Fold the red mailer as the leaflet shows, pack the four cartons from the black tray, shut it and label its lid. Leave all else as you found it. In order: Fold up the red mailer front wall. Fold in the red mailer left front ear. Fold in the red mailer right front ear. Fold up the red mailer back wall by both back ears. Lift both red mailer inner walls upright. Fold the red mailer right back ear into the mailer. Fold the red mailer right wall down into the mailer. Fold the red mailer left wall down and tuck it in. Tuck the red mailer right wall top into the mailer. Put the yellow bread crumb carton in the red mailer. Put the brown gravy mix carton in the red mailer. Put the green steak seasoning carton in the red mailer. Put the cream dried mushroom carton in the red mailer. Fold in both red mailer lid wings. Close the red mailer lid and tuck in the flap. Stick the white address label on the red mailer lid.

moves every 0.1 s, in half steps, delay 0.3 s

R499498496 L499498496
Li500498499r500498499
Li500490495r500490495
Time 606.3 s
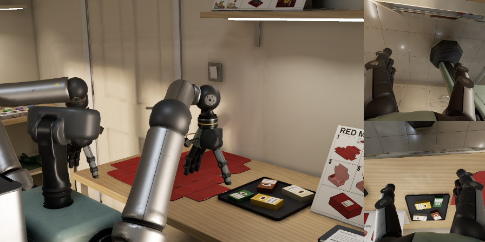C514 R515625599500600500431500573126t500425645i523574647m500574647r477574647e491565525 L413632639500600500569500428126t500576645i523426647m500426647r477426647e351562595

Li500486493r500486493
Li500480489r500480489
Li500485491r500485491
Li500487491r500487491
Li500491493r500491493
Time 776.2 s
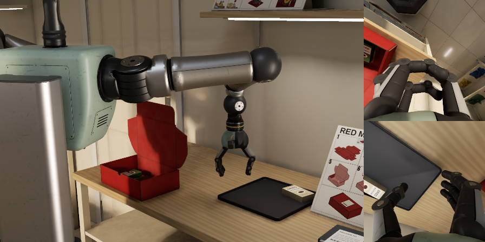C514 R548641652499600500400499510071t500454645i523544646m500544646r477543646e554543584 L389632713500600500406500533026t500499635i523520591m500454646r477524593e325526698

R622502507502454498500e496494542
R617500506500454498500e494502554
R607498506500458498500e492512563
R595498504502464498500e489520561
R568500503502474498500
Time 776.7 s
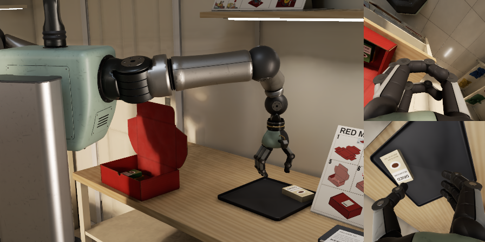C514 R582643654499600500405499467071t500454645i523544646m500544646r477543646e553542592 L389632713500600500406500533026t500499635i523520591m500454646r477524593e325527698

R533498500500486498500
hold
hold
hold
hold
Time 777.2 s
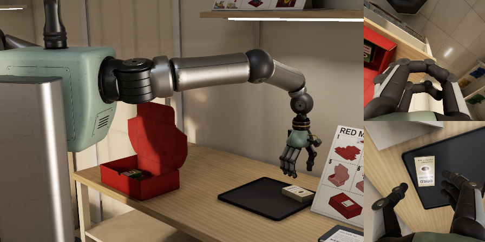C514 R598643655499600500414499449071t500454645i523544646m500544646r477543646e551545602 L389632714500600500406500533026t500499635i523520591m500454646r477524593e325527698

hold
R494498501
hold
R494496499
hold
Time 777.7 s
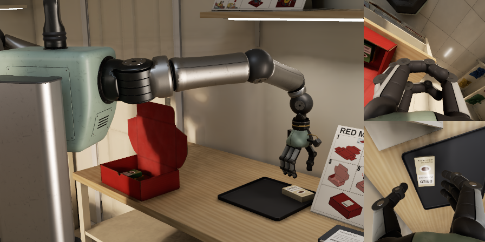C514 R597643655500600500414500449071t500454645i523544646m500544646r477543646e551545602 L389632713500600500406500533026t500499635i523520591m500454646r477524593e325527698

hold
R496502499
R494530499t500496500i500504500m500504500r500504500
R492556502
R494558501e494542522
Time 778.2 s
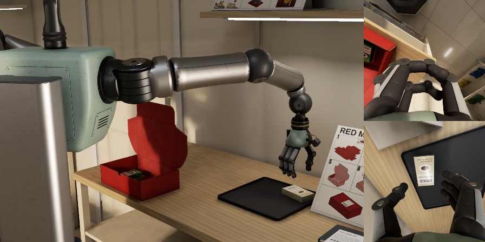C514 R597644655500600500414500449072t500454645i523544646m500544646r477544646e551545602 L389632713500600500406500533026t500499635i523520591m500454646r477524593e325527698

R496546501
R495540497
R495532497
R489516494
R482502491
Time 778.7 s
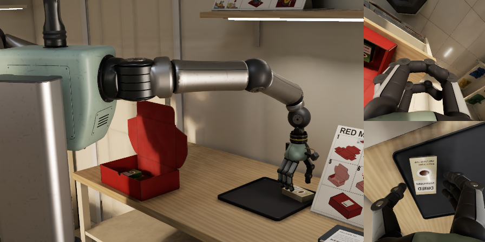C514 R596659656500600499414499449078t500451645i523547646m500547646r477547646e550554605 L389632713500600500406500533026t500499635i523520591m500454646r477524593e325526698

R481498487
R482498489
R493494497
R502492502
R503494504
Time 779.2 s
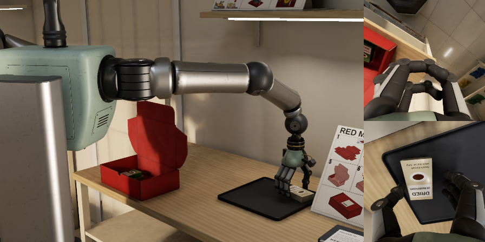C514 R593660654500600500414500449079t500451645i523547646m500547646r477547646e551554601 L389632713500600500406500533026t500499635i523520591m500454646r477524593e325526698

hold
hold
hold
hold
R504502499
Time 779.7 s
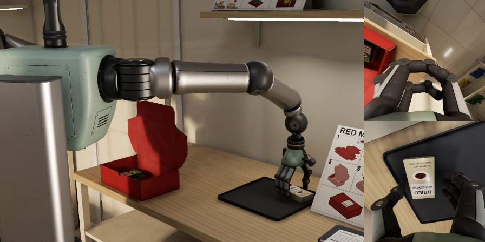C514 R594660655500600500414500449079t500451645i523547646m500547646r477547646e551554602 L389632713500600500406500533026t500499635i523520591m500454646r477524593e325526698

R508510500500498500500
R504516501
R498518500
R498510498
R497502496
